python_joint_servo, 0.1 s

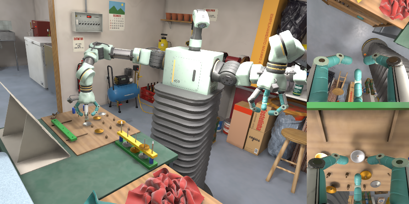R joints 99 67 -114 108 -117 88 -32, 432 -394 876, 0 0 -100, -69 -73 0, 50, tips 0 -33 134, 29 16 134, -29 16 134. L joints 149 78 -120 118 -121 140 -63, 323 420 1119, 0 0 -100, 64 -77 0, 31, tips 0 23 132, 20 -12 133, -20 -12 133. Torso joints 352. Base. Camera 1163 464 1410, -80 -49 -36, -54 84 8
right.servo_j([1.736, 1.176, -1.997, 1.887, -2.047, 1.533, -0.560])
right.gripper.move(0.050)
right.move_thumb(0.000, -0.033, 0.134)
right.move_index(0.029, 0.016, 0.134)
right.move_middle(-0.029, 0.016, 0.134)
left.servo_j([2.595, 1.360, -2.096, 2.062, -2.110, 2.443, -1.106])
left.gripper.move(0.031)
left.move_thumb(0.000, 0.023, 0.132)
left.move_index(0.020, -0.012, 0.133)
left.move_middle(-0.020, -0.012, 0.133)
torso.move(0.352)
base.move(0.000, 0.000, 0.000)

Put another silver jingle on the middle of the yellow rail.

right.servo_j([1.671, 1.164, -1.998, 1.870, -2.059, 1.468, -0.528])
right.move_index(0.029, 0.017, 0.134)
right.move_middle(-0.028, 0.017, 0.134)
